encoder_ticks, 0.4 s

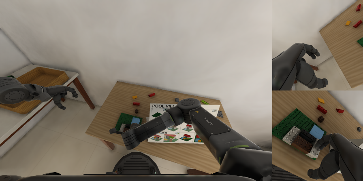R joints 61 9 -112 113 30 -98 129, 268 22 74, -13 4 -99, 96 -26 -14, 68, tips 15 5 124, 24 88 125, 6 88 125, -10 40 65, -21 39 58. L joints 27 99 -34 125 81 -44 22, 370 374 313, 0 -1 -100, -97 26 0, 68, tips 15 -5 124, 24 -89 126, 6 -88 126, -10 -40 66, -22 -39 59. Torso joints 373. Base. Head 0 47. Camera 71 3 725, 68 0 -73, 0 -100 0
2740,2146,775,3329,2385,934,3516,68,15,5,124,24,88,125,6,88,125,-10,40,65,-21,39,58,2358,3180,1664,3476,2964,1543,2295,68,15,-5,124,24,-89,126,6,-88,126,-10,-40,66,-22,-39,59,373,0,0,2048,2048,2582

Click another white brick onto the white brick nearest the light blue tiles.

2720,2145,766,3298,2375,959,3509,68,15,5,124,24,89,125,7,88,125,-10,41,65,-21,39,58,2357,3178,1664,3474,2965,1541,2294,69,15,-5,124,24,-89,126,6,-88,126,-10,-40,66,-21,-39,59,373,0,0,2048,2048,2582
